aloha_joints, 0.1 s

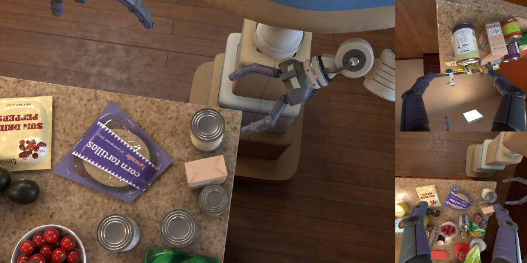R joints 0 137 38 131 -72 56 68, 233 -337 383, 0 0 -100, 0 100 0, 126, tips 0 -74 146, 0 74 147. L joints 57 22 -102 128 -4 -50 -33, 262 -86 151, 32 -80 -51, 94 31 11, 107, tips 0 63 146, 0 -61 147. Torso joints 731. Camera 561 -140 1000, -25 -3 -97, -15 99 1
[0.999, 0.385, -1.782, 2.234, -0.071, -0.868, -0.583, 0.85, 0.000, 0.063, 0.146, 0.000, -0.061, 0.147, -0.006, 2.391, 0.670, 2.295, -1.259, 0.970, 1.194, 1.00, 0.000, -0.074, 0.146, 0.000, 0.074, 0.147, 0.731]

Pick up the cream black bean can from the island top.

[0.714, 0.353, -1.821, 2.146, 0.428, -0.860, -1.024, 0.85, 0.000, 0.063, 0.146, 0.000, -0.062, 0.147, -0.008, 2.392, 0.669, 2.294, -1.259, 0.969, 1.193, 1.00, 0.000, -0.074, 0.146, 0.000, 0.074, 0.147, 0.731]
